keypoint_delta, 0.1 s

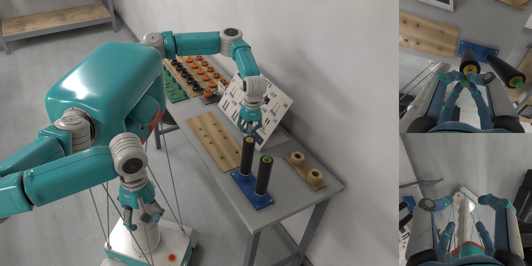R -149 683 450, 0 100 0, -92 0 39, 62, tips 0 -38 123, 38 0 123, 0 38 123, -38 0 123. L 187 841 930, 0 100 0, 100 0 -7, 13, tips 0 12 122, 13 0 123, 0 -14 122, -13 0 122. Base. Camera 1120, -1 67 74, 100 1 0

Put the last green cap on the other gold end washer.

R500500500496500503504500499t500500500i500500500m500501500r500500500 L506498491488501501513501499t500491495i485500492m500514492r515500492 B500500500
